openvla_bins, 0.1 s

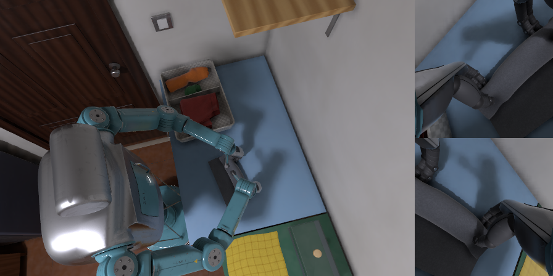R 187 259 1196, -28 46 84, 91 -16 39, 31, tips 15 23 125, 21 69 125, 5 67 126. L 117 111 1261, -29 46 84, -90 16 -40, 28, tips 16 -24 125, 21 -68 126, 4 -67 126. Base. Camera 2044, -7 -37 -93

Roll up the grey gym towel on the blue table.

127 128 128 128 128 128 56 128 129 128 128 127 128 128 127 128 127 128 129 128 128 128 22 128 128 128 128 128 128 128 129 128 128 128 128
